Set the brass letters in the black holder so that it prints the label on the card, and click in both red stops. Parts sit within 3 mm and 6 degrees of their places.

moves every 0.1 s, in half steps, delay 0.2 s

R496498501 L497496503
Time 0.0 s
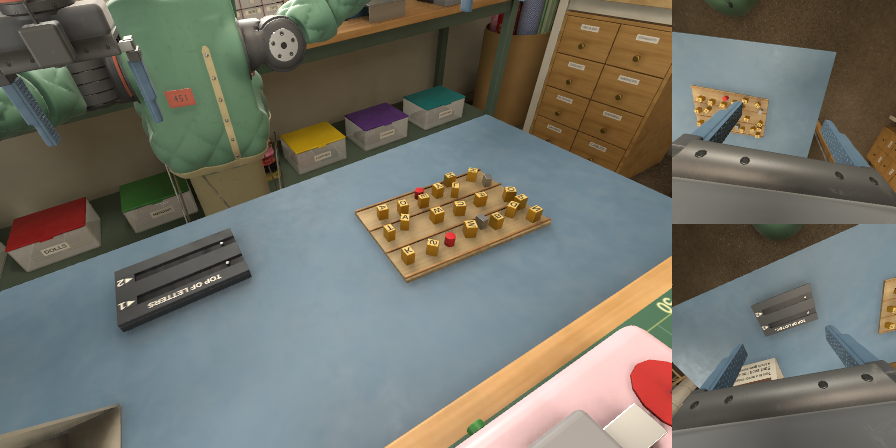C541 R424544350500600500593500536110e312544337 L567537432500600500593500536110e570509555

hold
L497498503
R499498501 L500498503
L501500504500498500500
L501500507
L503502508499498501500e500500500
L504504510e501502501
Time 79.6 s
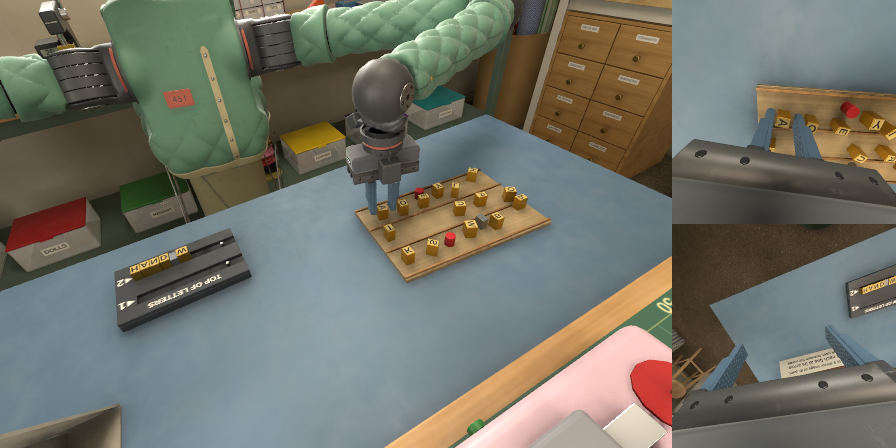C541 R352544322500600500593500536110e247538373 L512604374500600500597500524026e584548478

hold
hold
L501496501
L501486501500500500493
L500474503
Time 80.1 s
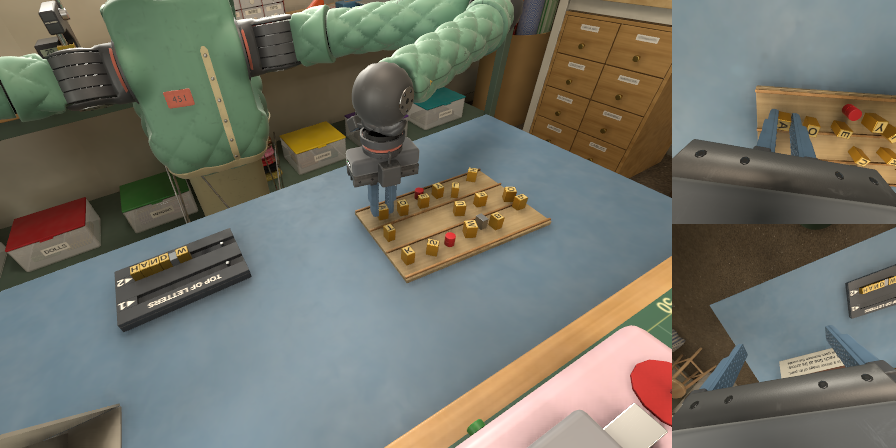C541 R352544322500600500593500536110e247538373 L512605374500600500597500524017e584548478

L499460501
L496452501499502501500
L482458499500508500500e493478482
L462468493500518500500
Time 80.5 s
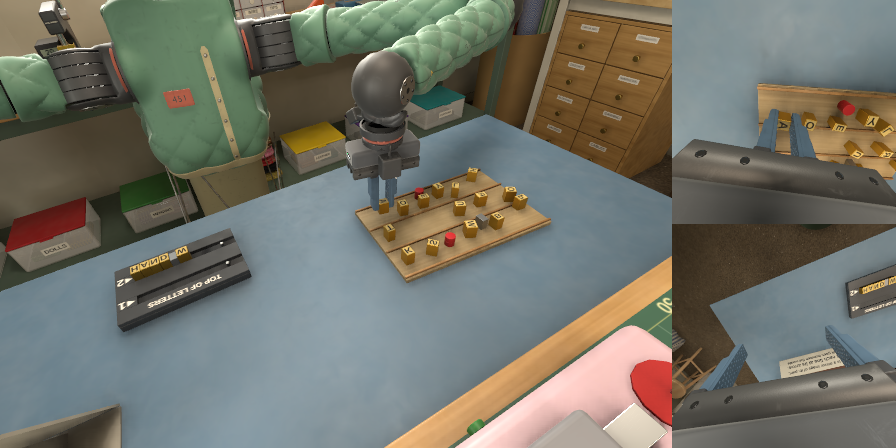C541 R352544322500600500593500536110e247538373 L512599374500600500597500524017e583545478

L432482483500532500500
L408494479500544500500
L391498477500552500500e461492403
L385498477499554501500e453488400
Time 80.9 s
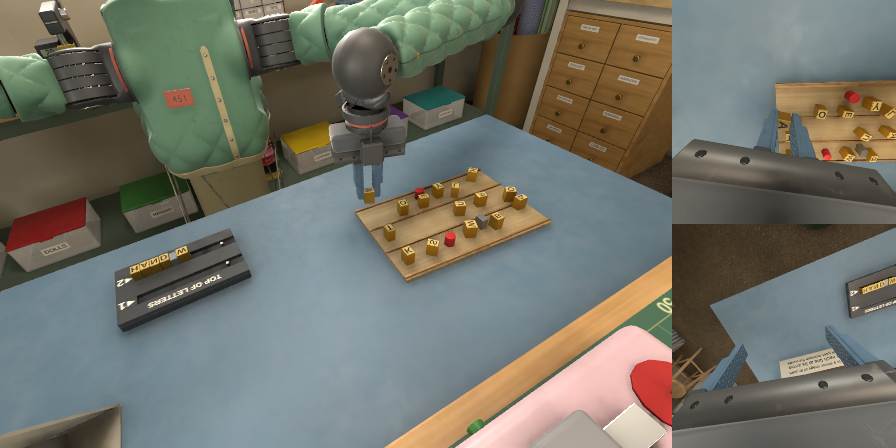C541 R351544322500600500593500536110e247538373 L500593371500600500600500506017e579542466

L384496475499554501500e447492397
L384496475499554501500e444500397
L387496475499554501500e439498400
L388498477500554500500
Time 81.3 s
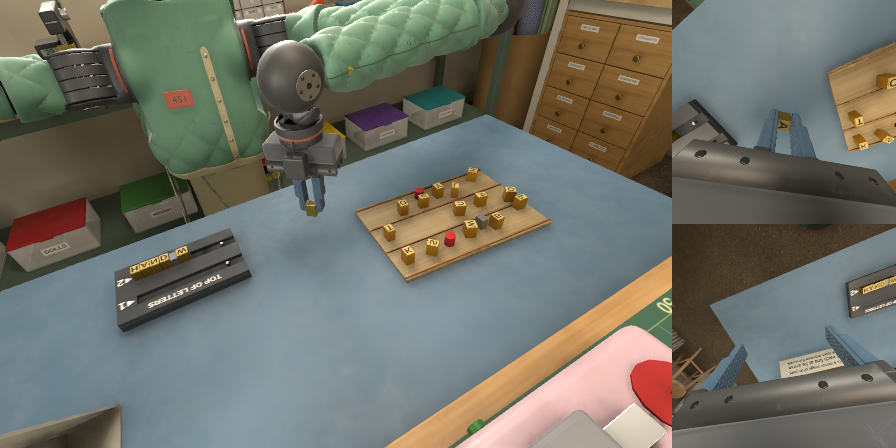C541 R351544322500600500593500536110e247538373 L475593365500600500594500465017e569539445

L384500475500554500500
L385502477499552501500e425510406
L401504478499548501500e427504420
L414506482499542501500
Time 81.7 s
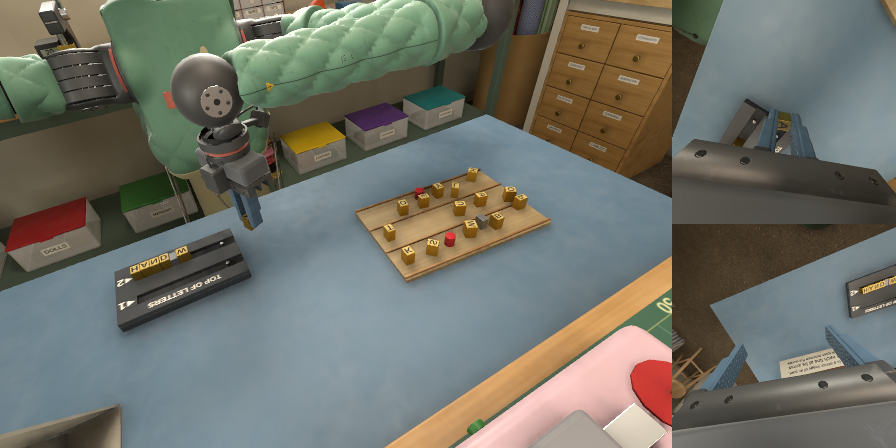C541 R351544322500600500593500536110e247538373 L449594359501600501571500430017e554539424

L438506489499530501500
L462506493499518501500
L483504497500510500500
hold
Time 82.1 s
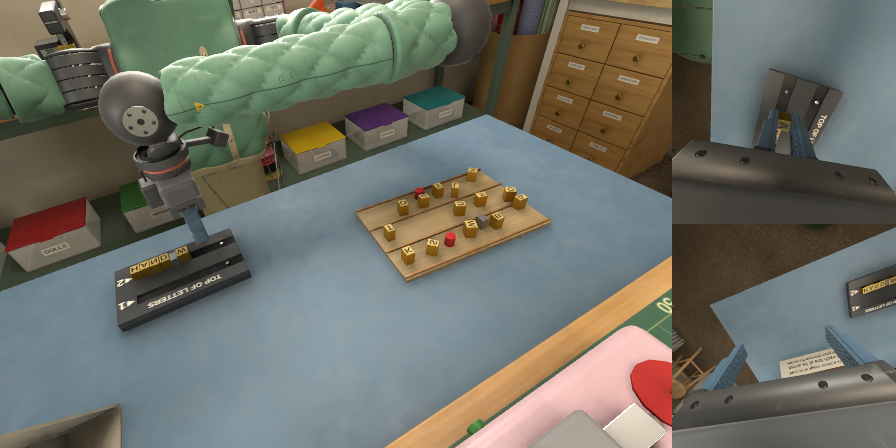C541 R351544322500600500593500536110e247538373 L432596354500600500549500413017e543540413

L500496503
L500496503
hold
hold
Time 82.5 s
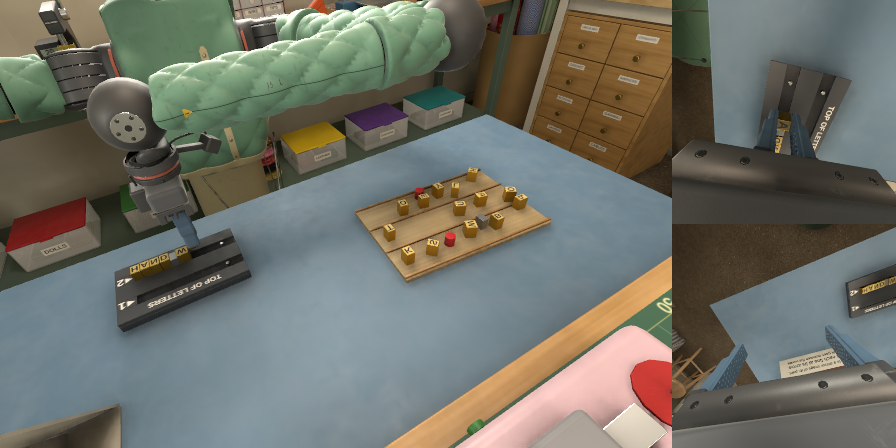C541 R351544322500600500593500536110e247538373 L431596354500600500547500412017e542540412

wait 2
L503496503
hold
L503498503
hold
